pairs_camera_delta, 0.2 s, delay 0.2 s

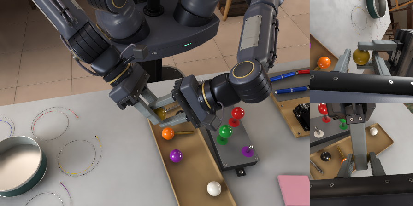R 6 26 624, 65 70 30, -26 58 -77, 34. L 10 28 623, -81 32 49, -53 -75 -39, 45. Camera 664, 0 -60 -80

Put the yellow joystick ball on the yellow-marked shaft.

R: position x=+0 y=+0 z=+0 grip=-9 | L: position x=+0 y=+0 z=+0 rotation rx=+0.1 ry=+0.0 rz=+0.0 grip=-45
